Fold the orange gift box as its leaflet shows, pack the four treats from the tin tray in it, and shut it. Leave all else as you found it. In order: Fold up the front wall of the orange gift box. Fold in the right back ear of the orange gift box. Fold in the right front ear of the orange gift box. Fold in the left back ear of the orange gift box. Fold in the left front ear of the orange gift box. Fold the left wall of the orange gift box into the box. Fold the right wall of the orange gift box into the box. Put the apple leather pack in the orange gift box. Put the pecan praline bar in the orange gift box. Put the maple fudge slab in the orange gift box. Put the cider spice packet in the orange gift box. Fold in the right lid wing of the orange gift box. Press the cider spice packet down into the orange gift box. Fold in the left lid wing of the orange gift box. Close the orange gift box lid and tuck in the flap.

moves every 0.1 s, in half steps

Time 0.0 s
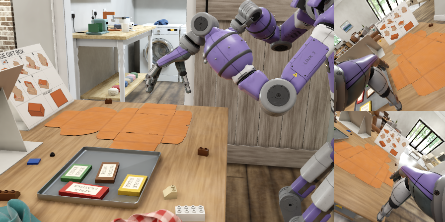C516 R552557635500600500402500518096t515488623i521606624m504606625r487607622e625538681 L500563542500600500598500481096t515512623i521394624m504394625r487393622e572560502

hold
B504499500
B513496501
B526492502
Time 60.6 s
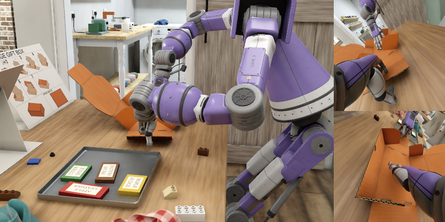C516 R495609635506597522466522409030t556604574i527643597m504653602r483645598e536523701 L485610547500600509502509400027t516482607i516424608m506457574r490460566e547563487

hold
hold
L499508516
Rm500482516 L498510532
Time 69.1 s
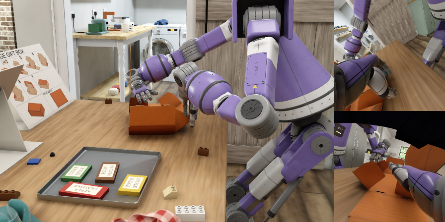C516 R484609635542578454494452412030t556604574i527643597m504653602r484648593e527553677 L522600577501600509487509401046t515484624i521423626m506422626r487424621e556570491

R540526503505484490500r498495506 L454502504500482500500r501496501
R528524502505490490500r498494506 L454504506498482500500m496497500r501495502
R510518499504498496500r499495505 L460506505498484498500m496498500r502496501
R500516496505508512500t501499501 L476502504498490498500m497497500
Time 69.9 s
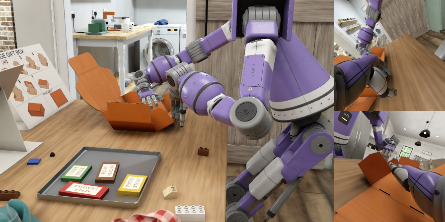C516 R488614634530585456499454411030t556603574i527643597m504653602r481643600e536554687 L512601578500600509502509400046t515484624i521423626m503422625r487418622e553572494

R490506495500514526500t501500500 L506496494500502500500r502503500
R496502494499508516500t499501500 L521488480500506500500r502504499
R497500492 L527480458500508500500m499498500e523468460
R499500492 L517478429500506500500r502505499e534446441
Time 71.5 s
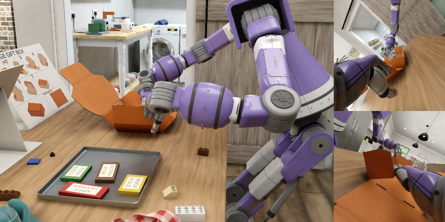C516 R486615631513588454499454411030t557603574i527643597m504653602r482644598e540554691 L488590537476588542500543410046t515484624i521423626m504422625r487422621e567564484

Rt498501500 L446504506521494514500
L470502502511496509500
L488500501504498504500
Rt501499500
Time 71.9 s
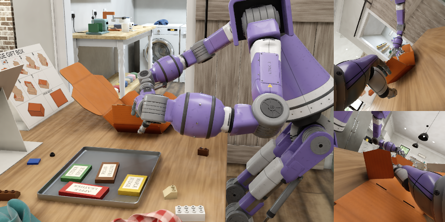C516 R486615631513588454499454411029t555604574i527643597m504653602r482644598e540554691 L478590539467579552499555416046t515484624i521423626m504422625r487422621e562569489

Rt501500500
hold
hold
hold
hold
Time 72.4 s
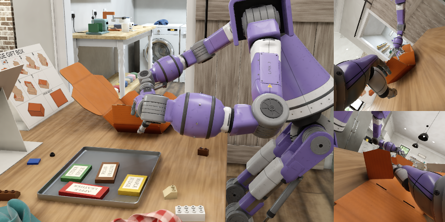C516 R486615631513588454499454411030t556604574i527643597m504653602r482644598e540554691 L478590539467579552499555416046t515484624i521423626m504422625r487422621e562569489

L502500500
hold
R502500500
hold
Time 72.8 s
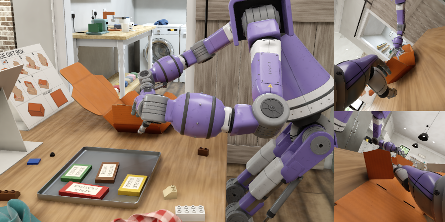C516 R486615631513588454499454411030t556604574i527643597m504653602r482644598e540554691 L478590539467579552499555416046t515484624i521423626m504422625r487422621e563569489

R500500500
hold
R500488500
R500474500
R500470500
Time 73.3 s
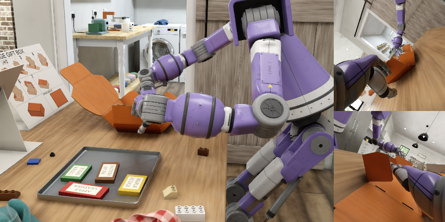C516 R486612631513588454499454411030t556604574i527643597m504653602r482644598e541553692 L478590539467579552499555416046t515484624i521423626m504422625r487422621e563569489

R500472500
R500480500
R500486500
R500494500
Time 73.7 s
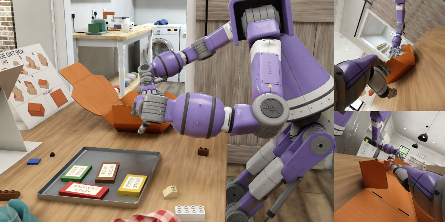C516 R486608631513588454499454411030t556604574i527643597m504653602r482644598e541551694 L478590539467579552499555416046t515484624i521423626m504422625r487422621e563569489

hold
hold
R481490508499510492500e490490499 L516498497492504497500
R459482517497522482500 L534496495485510493500
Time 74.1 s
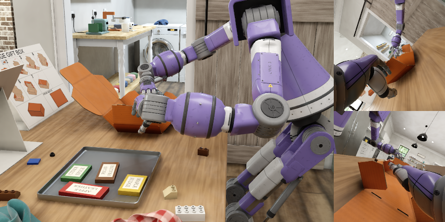C516 R485607632514587453496454412030t556604574i527643597m504653602r482644598e541551694 L479590538468580551498553415046t515484624i521423626m504422625r487422621e563568488

R440474527494532474500 L548496496479516490500
R436476529494534470500 L558494496475520486500
R454500522494522472500 L562494493471522484500
R485528511492504477500 L562494495471522484500
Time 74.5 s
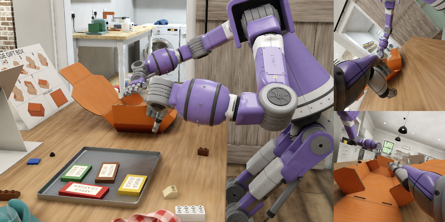C516 R474602637519582447470453417030t556604574i527643597m504653602r482644598e535550689 L490589537480589540492539408046t515484624i521423626m504422625r487422621e565560481

R510532503495492484500 L564494495471522486500
R528522502497484492500 L564496497473522486500
R542524501502480494500 L563498507473522484500
R548526500501478492500 L562502521473522484500
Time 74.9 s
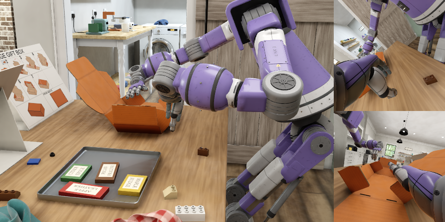C516 R477605637530578445474452416030t556604574i527643597m504653602r483646596e532552684 L506589536496598519478518404046t515484624i521423626m504422625r487422621e565551475

R550530500501478490500 L548514550479516490500
R548522498501478490500 L536522579488510495500
R548528498501480490500 L523526594496504496500
R542530497501484490500 L514528599
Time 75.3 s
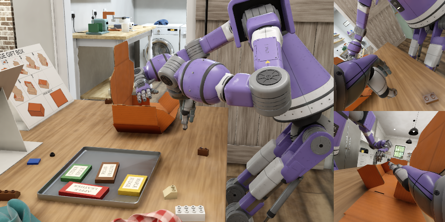C516 R487608637539578451486452413030t556604574i527643597m504653602r483645597e533553685 L515593550503600508471508405046t515484624i521423626m504422625r487422621e558550476

R526524498501490490500 L510530602
Rr499499502 L510528602
L509524588
L503518568
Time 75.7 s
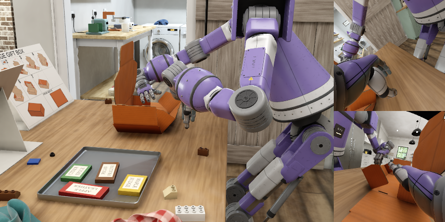C516 R488609637541578452489452413030t556604574i527643597m504653602r482646596e533553685 L518599568503600508471509405046t515484624i521423626m504422625r487422621e550565487

Rr499499502 L485510539500492502500
L465502521500486500500
Rr500498502 L455500512502484500500
Rr500498502 L453500512502482500500
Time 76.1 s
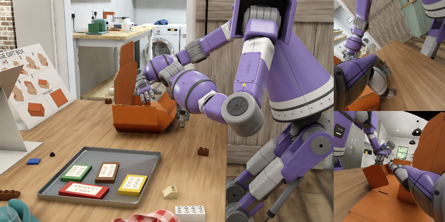C516 R489609637541578452489452413030t556604574i527643597m504653602r482645598e533553685 L514600576503600508477509403046t515484624i521423626m504422625r487422621e547569493

Rr500499500 L453500510500482500500
R514524499502500494500 L455500510500484500500
R510528497504506504500 L472502506500490500500
R506532496505512514500 L488500503
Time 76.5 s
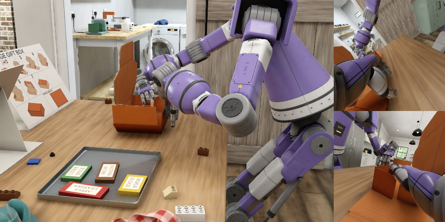C516 R488609637537580452489452413030t556604574i527643597m504653602r483642601e535553686 L504600578502600509489509401046t515484624i521423626m504422625r488421621e544571496

R502532496506516520500r499502497
R500530496506516522500r499502496 Lr500501500
R498528496504516524500r499502495
R498526496504516524500r500503494 L502500498r500501501e506504502
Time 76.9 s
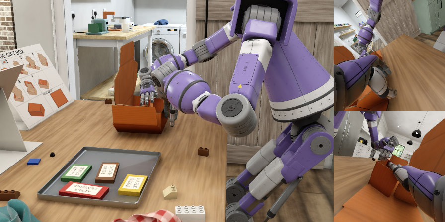C516 R485611636515586452489453412029t555605573i527643597m504653602r482644599e543554693 L504600578501600509489509401046t515484624i521423626m504422625r488422621e544571496

R502524494503510516500t501499501r500503494 L513492485500504500500
R507522491r500501496 L523482464500510500500
R509524487t502497503r500501497 L513478435r500500499
R509524487r500501498 L495478412
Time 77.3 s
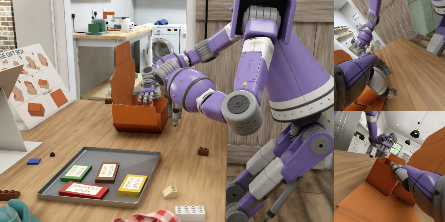C516 R484612635508587452487453413027t553606573i527643597m504653602r482645594e545554694 L507597570502600509485509402046t515484624i521423626m504422625r488422622e548566490

R509522491t504496504r500501499 L488478403
Rt504497503 L486480403r500499500
Rt503497503r500500501 L484480401e533444457
Rt504497502r500500502 L479480403502500502500e532456469
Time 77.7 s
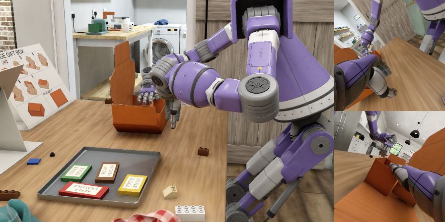C516 R484611634508587452487453413029t553605574i527643597m504653602r482647593e545554694 L504592549501600510485510402046t515484624i521423626m504422625r488422621e555553478

L458484421513498507500e519484488
R510524497500500504500t506497502r500499502 L433492443523494510500
Rt506497502r500499502 L416502472531492516500
L406508497538490519500
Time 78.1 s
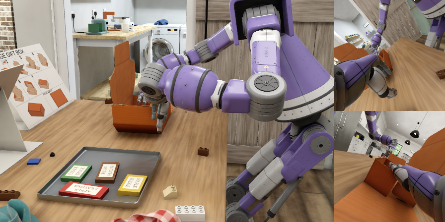C516 R484611634508587452487453413030t556604574i527643597m504653602r482646595e545554694 L491590537493596526487525404046t515484624i521423626m504422625r488422621e556554478

Rt503497502r500499502 L401510514540488521500
Rt504497502r501499502 L401510518540488521500
Rt504497502r501498503 L417508516533492517500
L441506513523494514500
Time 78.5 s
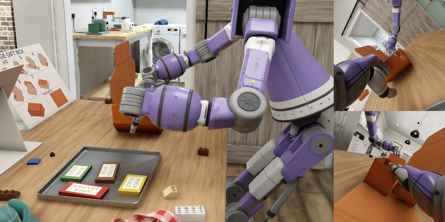C516 R483611634508587452487453413030t557603575i527643597m504653602r483645597e545554694 L471591541478584551489549414046t515484624i521423626m504422625r488422621e547566490

Rt503498501 L463504509515496509500
L482502503506498504500
Rt503499500r499499501
hold
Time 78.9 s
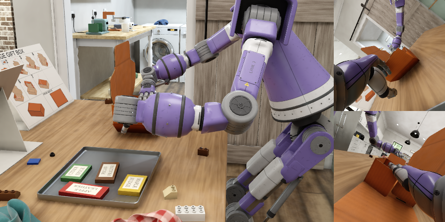C516 R483611634508587452487453413030t556603575i527643597m504653602r483644598e545554694 L466591542474579556488555417046t515484624i521423626m504422625r488422621e544568493

hold
Rt503498501r499500500
Rr500501500 L498500504
L500496522
Rt503498502 L501492544500500502500
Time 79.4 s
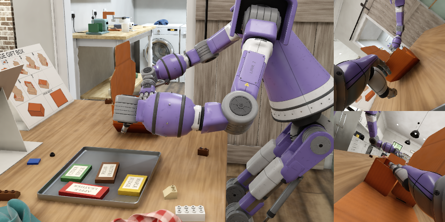C516 R483612634508587452487453413029t555604574i527643597m504653602r482645598e545554694 L466591544474579556488555417046t515484624i521423626m504422625r488422621e544568494

R512522497r500501499 L503484570501496508500
L507478588501492514500
L510484598503490516500
L512496599503488518500e528532528
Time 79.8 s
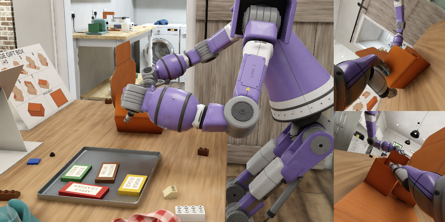C516 R484611634508587452487453413029t555604575i527643597m504653602r482646596e545554694 L467587561465576555488554417046t515484624i521423626m504422625r488422621e547573498

L512512599504484524500
L509528586502484526500i501499500
L504542558496488522500
Rr500499500 L502552526487494513500i501497500
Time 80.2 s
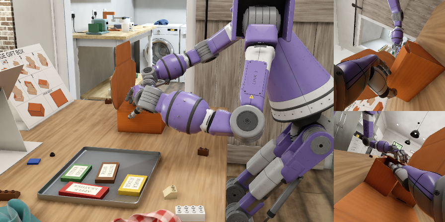C516 R484611634508587452487453413029t555604575i527643597m504653602r482646596e545554694 L468592578447568550487553416046t515484624i521423625m504422625r488422621e554581506

L499552508477498508500
Rt504497501r500500499 L498546502468500504500
Rr500499500 L496540500464500505500i501502500
L496534498468500504500i501503500
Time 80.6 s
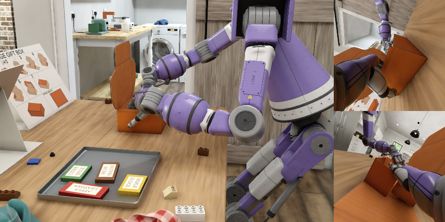C516 R484612634508587452487453413030t555604575i527643597m504653602r482645596e545554694 L468601579443574536486534407048t515484624i521419625m504422625r488422621e553580505

Rt505498501r499500500 L498522498480500504500i501504500
Rt507497500r499501498 L498510498490500501500m500501500
Rt505498500 L500504500i500504500
Rt502499501r500501499 L500502500498500500500
